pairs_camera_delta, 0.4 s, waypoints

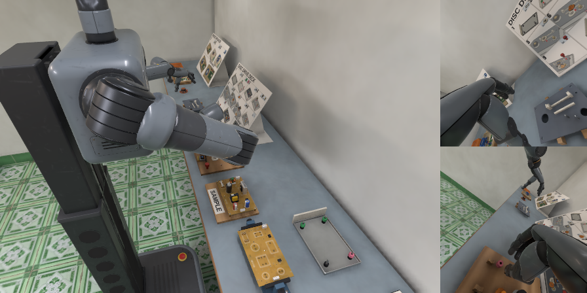R -69 -41 1152, -2 76 65, -19 -64 74, 19, tips 16 29 124, 25 65 125, 6 64 125, -13 40 67. L -205 -358 1458, 5 51 86, -81 52 -26, 96, tips 17 13 122, 29 -106 123, 6 -107 125, -18 -107 121. Base. Camera 714, 0 -80 -60

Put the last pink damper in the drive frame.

R: position x=-11 y=+28 z=+19 thumb thumb_x=+0 thumb_y=+0 thumb_z=+0 index index_x=+0 index_y=+0 index_z=+0 ring ring_x=+0 ring_y=+0 ring_z=-1 | L: position x=+0 y=+0 z=+0 thumb thumb_x=+0 thumb_y=+0 thumb_z=+0 index index_x=+0 index_y=+0 index_z=+0 middle middle_x=+0 middle_y=+0 middle_z=+0 ring ring_x=+0 ring_y=+0 ring_z=+0 | base forward=+0 left=+0 turn_left=+0.0
